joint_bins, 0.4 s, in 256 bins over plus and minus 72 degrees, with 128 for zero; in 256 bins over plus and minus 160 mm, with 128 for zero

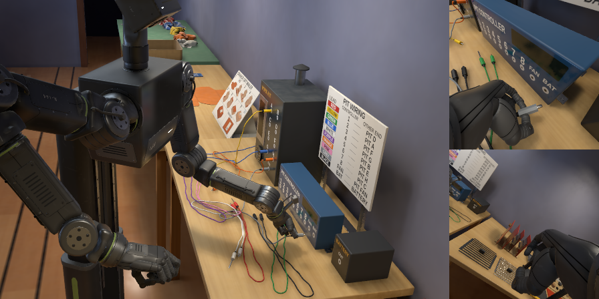R joints 29 127 -81 132 -126 -25 -158, 299 -402 345, 31 14 -94, 85 40 34, 13, tips 14 22 91, 14 58 91, 6 37 62, -9 34 56, -18 33 50. L joints 1 13 -11 84 -18 -63 138, 492 288 46, 65 -20 -74, 15 -91 38, 2, tips 14 -28 90, 16 -47 91, 5 -38 53, -8 -36 47, -18 -35 43. Torso joints 934. Base. Camera 607 -1106 994, -24 87 -42, 95 29 5

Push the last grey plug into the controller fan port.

128 128 128 128 128 128 128 42 128 128 128 128 128 128 128 128 128 128 128 128 128 128 128 131 129 141 122 147 125 132 0 128 127 126 128 129 127 128 128 128 128 128 128 128 128 128 128 128 128 128
